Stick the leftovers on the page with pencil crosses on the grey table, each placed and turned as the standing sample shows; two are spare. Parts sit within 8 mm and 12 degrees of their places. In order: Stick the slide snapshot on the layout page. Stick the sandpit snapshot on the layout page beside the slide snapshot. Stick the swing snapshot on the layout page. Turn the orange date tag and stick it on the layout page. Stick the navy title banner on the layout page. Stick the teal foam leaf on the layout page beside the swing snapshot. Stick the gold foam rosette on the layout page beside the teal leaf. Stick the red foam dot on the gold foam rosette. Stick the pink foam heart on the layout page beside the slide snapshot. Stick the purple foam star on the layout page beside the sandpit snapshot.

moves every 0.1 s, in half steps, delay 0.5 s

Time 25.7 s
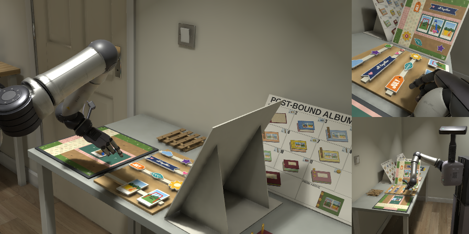C520 R454657583539582542574500432043t512502605i513577605m505537563r491534555e455567546

R532512414
R522512441
R511508467
hold
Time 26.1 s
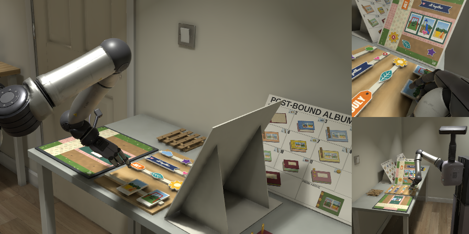C520 R462657565538583542574500433043t512502605i513577605m505537563r491534555e462564535

hold
hold
R507516509
R514532516
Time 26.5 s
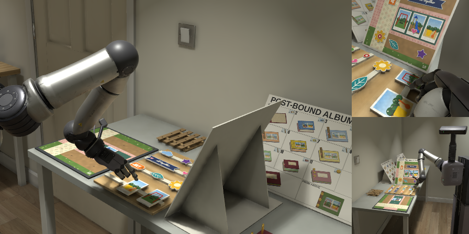C520 R468659549537583542575500434043t512502605i513577605m505537563r491534555e467563523

R515542521
R511540518
R506530511
R501520504
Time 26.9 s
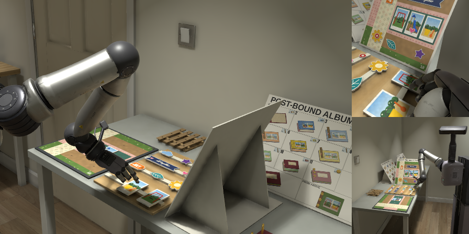C520 R469660548537583542575500433043t512502605i513577605m505537563r491534555e467564523

hold
hold
R498500500
Rt500503500i500496500
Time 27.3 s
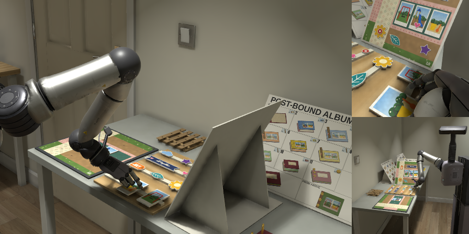C520 R471666551538583541575500433043t512502605i513577605m505537563r491534555e468569528

Rt500511500i500488500
Rt500511500i500488500
Rt500510500i500489500
Rt500498500i500499500
Rt500503500i500495500m500500499r500500499
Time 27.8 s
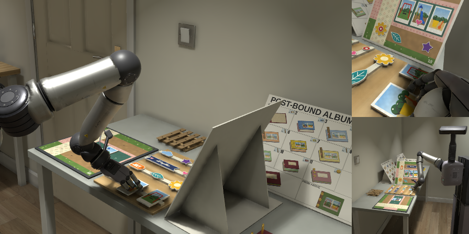C520 R471668551537583542575500433042t512502605i513577605m505537563r491534555e468570528

Rt500508499i500491499m500500497r500500497
R500498500t500510499i500490499
R498496500t500510499i500489498m500500497
R498494502i501490498m500500497r500500498
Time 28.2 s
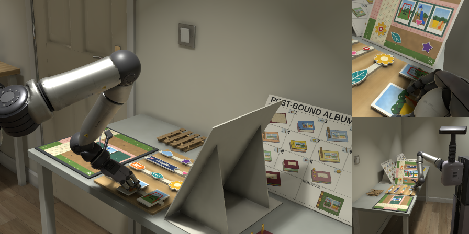C520 R471667551538583542575500433029t513510605i513566606m505537563r491534555e468570528

R498490502t500505500i501493499r500500498
R498482502t500504499i501495499m500500497r500500498
R498478500t500503500i500496500r500501498
R498482500
hold
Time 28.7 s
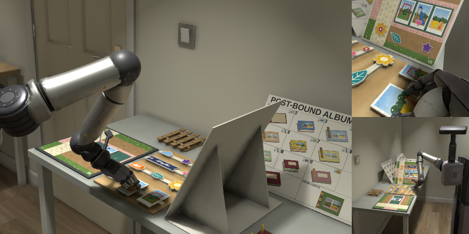C520 R472667551537583542575500433025t513513605i512564605m505537559r491534553e468570528

Rm500500501
R498498500
hold
hold
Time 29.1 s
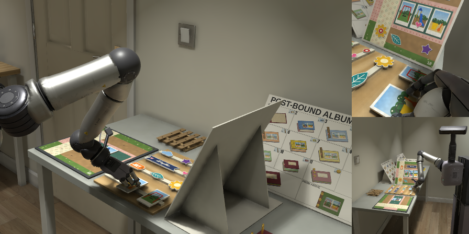C520 R472665551537583542575500433025t513512605i513563605m505537556r491534550e468567526

R491486521
R482476546
R471472578
R463478603500502500500
R456486618
R451494626
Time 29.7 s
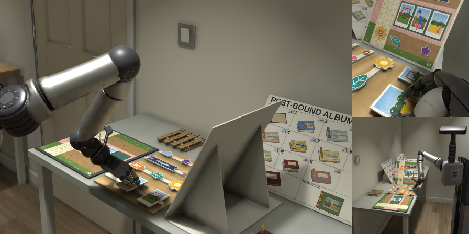C520 R471664551537583542575500433025t513512605i513562606m505537557r491535550e467567526

R449500627r500500501
R449506627
R449512625
R452520622
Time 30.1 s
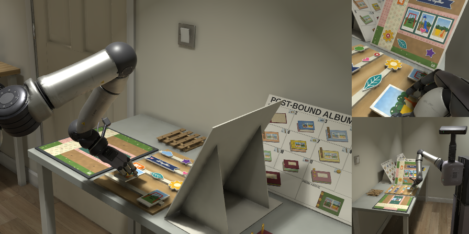C520 R467660564538583541574500433025t513512605i513562606m505537557r491535550e462566535

R456528606t500504499
R463534589t500505499i501495499m500500499r500500499
R476536561502500500500t500506499i501494499m500500498
R486536536t500508499i501493498r500501498
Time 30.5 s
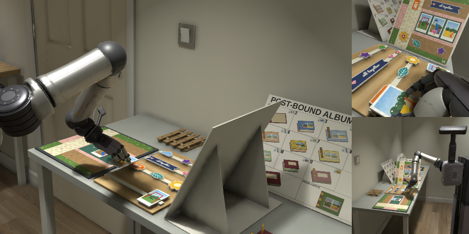C520 R459660585538583541574499433025t513512605i513562606m505537557r491535550e453570549

R491530517i501492498m500500498
R495522505t500506500i500495499m500501498r500501498
R498516500t500503500i500497500m500501500r500500499
R498514500t500504500m500500501r500500501
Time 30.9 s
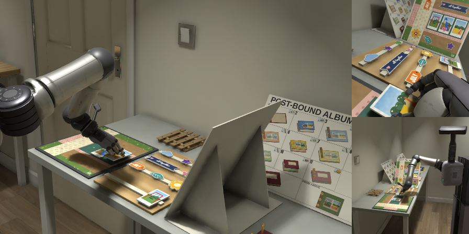C520 R453665603538583541574499432025t513512604i513562606m505537557r491535550e444578559

R500514500t500505499i500495499
R500514500t500506499i500494499
Rt499507499i500493499m500500499r500500499
Rt499508499i500492499
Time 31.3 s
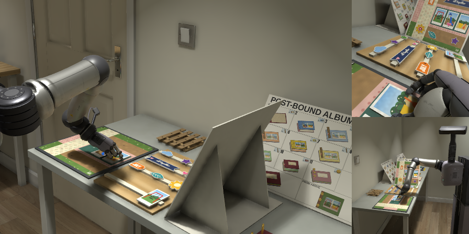C520 R451670606538583541574500432026t513512605i513563605m505537554r491536548e443582561

Rt499509499i500491498m500501498
Rr500501499
R502510500t499507499i499493499r500501500
R502504500t499501500i499500500m500499504r500499503
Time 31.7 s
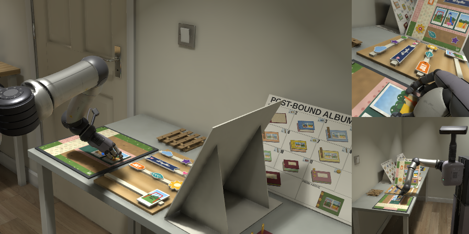C520 R451670606539582542574500432025t514512604i514563605m505537554r491536548e442582561

R500500500t498493501i498509501m500498506r500499504
R500498500t499491500i499512500m500500506r500497506
R500492500t499489500i499514500m500500505r500499506
R500486498t498491499i499510499m500500504r500499504
R504472490i500503500
R508458475i500499500
R523452449t500499500i500499500
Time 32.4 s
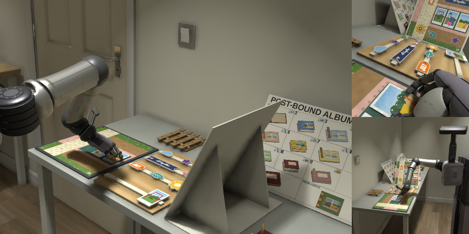C520 R451670606538583542574500433028t514511605i513565605m505536558r491535551e443582561

R538452417t501501500
R550460391i500501500e567448426
R555468375
R558476370500500498500
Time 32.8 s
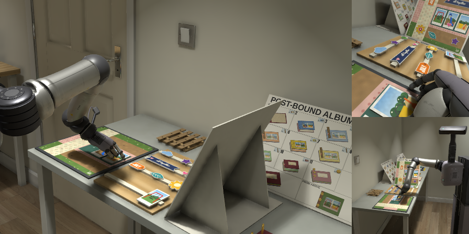C520 R452668606538583541574500433044t512501604i512577605m505536562r491534555e444579559

R556482369
R556486369
R556490369
R558494370
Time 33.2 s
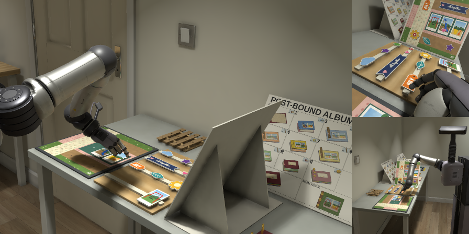C520 R458660592538583542574500433043t513501604i512577605m505536562r491534555e454570548

R558498368
R556500371500500498500
R551504375
R544508390
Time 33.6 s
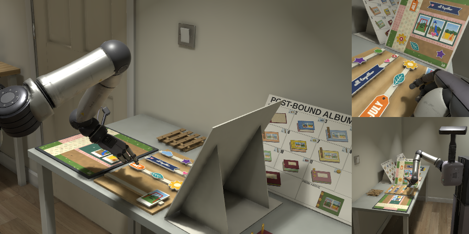C520 R468657570538582542574500433043t513501604i512577605m505536562r491534555e464564531

R538512407500500500500
R527510434
R514506462
hold
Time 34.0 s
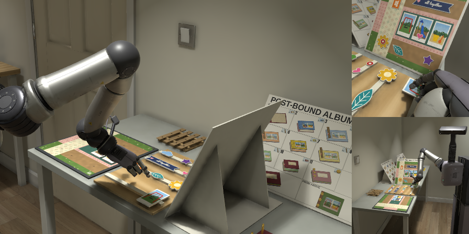C520 R479657548538582543574500433043t513501604i512577605m505536562r491534555e469561512

hold
hold
hold
hold
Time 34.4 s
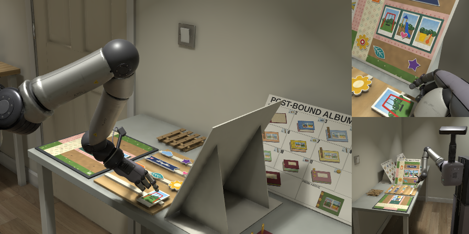C520 R485659534538582543575501434043t513501604i512577605m505536562r491534555e468558505

R500500502
hold
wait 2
R507516509
R515532519
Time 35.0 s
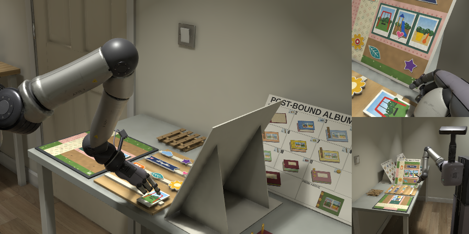C520 R485659532538582543575500433043t513501604i512577605m505536562r491534555e468558505

R517542521
R515540519
R506530511
R501520504
hold
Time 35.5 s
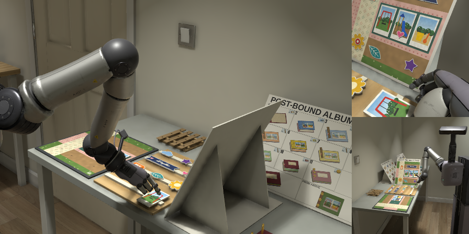C520 R486660533538582543575500433043t513501604i512577605m505536562r491534555e470561505

hold
hold
Rt500506500i500494500
Rt500513500i500487500
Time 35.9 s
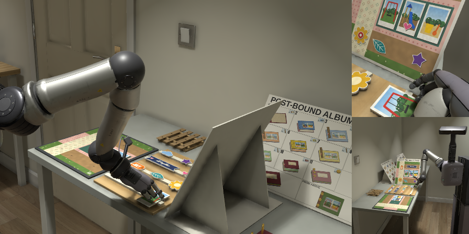C520 R488667536538582543574500433043t513501604i512577605m505536562r491534555e473567506

Rt500513500i500487500
Rt500511500i500489500
Rt499500500i500498500
Rt500504500i501493499m500500499r500500499
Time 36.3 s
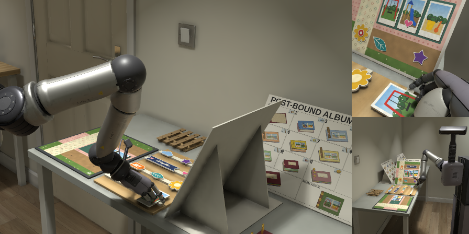C520 R488668536538582543575500433042t513502604i513576605m505536562r491534555e473568506

Rt500507499i501491499m500500497r500500497
R500500502t500509499i501490499
R498496502m500500497
R500494502m500500497r500500498
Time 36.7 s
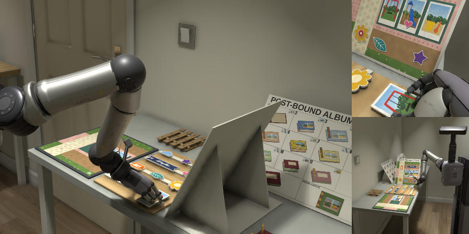C520 R488667536538582543575500433025t514513604i513564605m505536562r491534555e473568506

R498490502t500507499i501492499r500500498
R498482500t499504499i500495499m500500497r500500498
R498478500t500503500i500496500r500501498
R498482500
hold
R498496500i500497499m500500501
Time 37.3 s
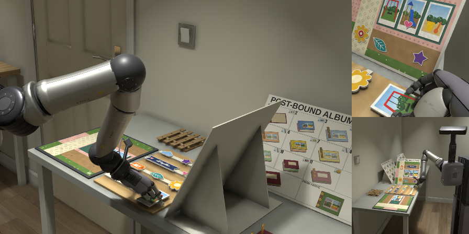C520 R489667536538582543575500433025t513513604i513563605m505537558r491534552e472567506

hold
hold
hold
R484490522e502504502
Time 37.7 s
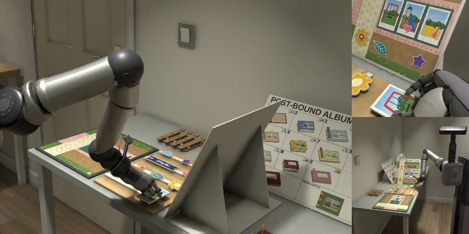C520 R488664536538582543575500433025t513512604i513563606m505537556r491535550e471564506

R470480546e502508512
R449478575e502516535
R438480595e497520566
R427486610500502500500e491522594
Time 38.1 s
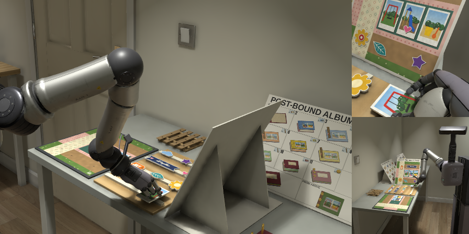C520 R488664536538582543575500433025t513512605i513563605m505537557r491535550e471564506

R422488615e478520608
R420492617
R418496618
R418498618i501496500r500500501
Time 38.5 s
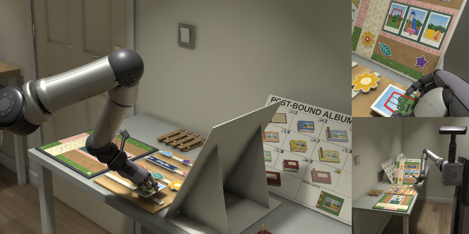C520 R483661544538582543574500433025t513512605i513563605m505537557r491535550e471566511

R418500618
R418500616
R418502614
R418504614i500497499
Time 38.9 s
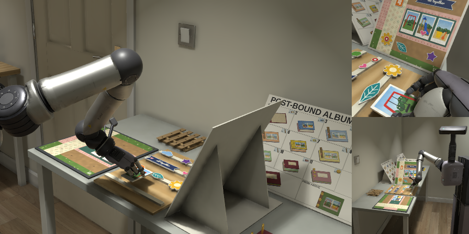C520 R471660563539582542574499432025t513512605i513563605m505537557r491535550e467569530

R420506615
R420508617i500496499
R420510615t500505499
R421514613t500506499i500494499m500500499r500500499
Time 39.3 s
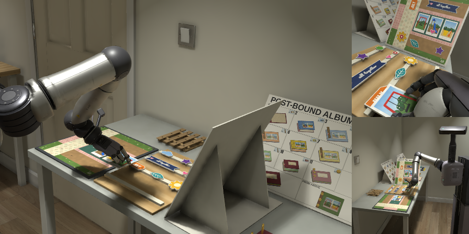C520 R458660583539582542574500432025t513512605i513563605m505537557r491535551e456572547

R423518609500500500500t500508499i500493499m500501498r500501498
R431524600i501492499m500500498
R442528584t500510499i501491499m500500498r500501498
R458530560m500501498
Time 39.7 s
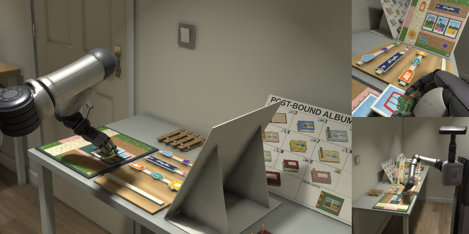C520 R445661602539582542574500432025t513512605i513563605m505537557r491535551e443578560

R473530538r500500498
R487526520
R495522507t500508499i500492499
R498516502t500504499i500495499r500500501
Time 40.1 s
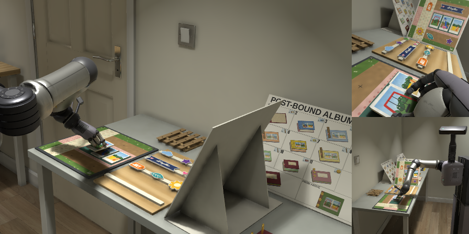C520 R433665620539582541573499432025t513512604i513563605m505537555r491536549e428589568

R500516500t500504500i500496500m500499502r500500502
R500516500t500505500i500495499
Rt499506500i500494499
R502514500500500502500t499507499i500493499
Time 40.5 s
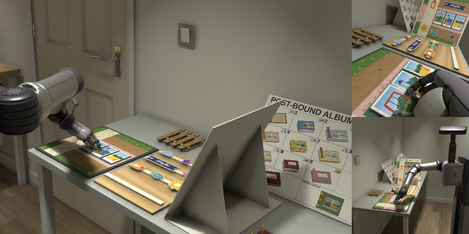C520 R428670627539582541573499432026t513513604i513563605m505538553r491536547e421595569

Rt499508499i500491499m500500499r500500499
Rt499509499m500501498
hold
R502510502t498507499i499492499
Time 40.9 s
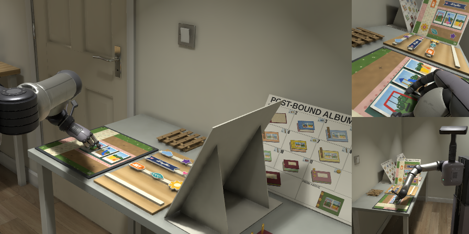C520 R428670627540582542573499432025t514513604i514563605m505537555r491536548e421596570

R502506502t499501500i499500500m500499504r500499503
R502502502t498493500i498509500m500498506r500498506
R502498500t499490500i499512500m500500506r500498506
R502494500t498488500i498514500m500500505r500500505
R502486498t498490499i499512499m500500504r500500503
R507474493t499497500i499512499
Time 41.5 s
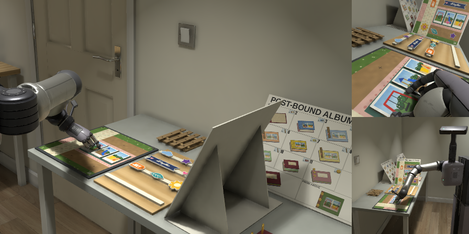C520 R428670627539582542573500432025t514513604i514564605m505538554r491536548e421596569

R515460482t500501500i499512498
R530452464t500500501i500504500
R552450444t500499500i500499500
R570456422i500497501
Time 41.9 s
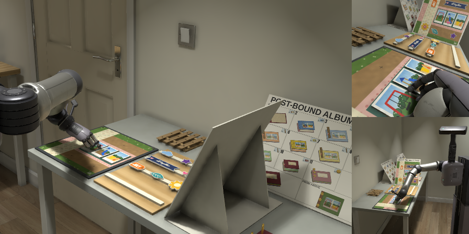C520 R428670627539582542574500432039t513502604i513571606m505537561r491534555e421595570

R582464410500500500500
R585474404
R587482403
R587488403
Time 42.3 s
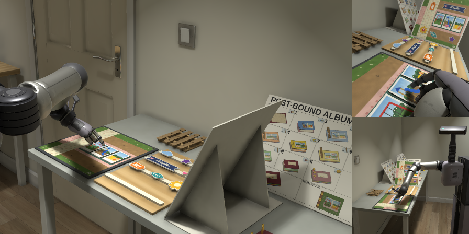C520 R432663623539582542574500432045t512501605i512581605m505536562r492534555e428587567

R587492403498500500500e581468426
R585496404e575474423
R582500408e570482422
R570506418500500500500
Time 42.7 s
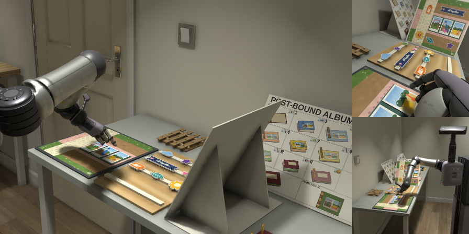C520 R447658608539582543574500433045t512500604i512579605m505536562r492534555e444576558

R557512434
R538512454
R520508475
hold
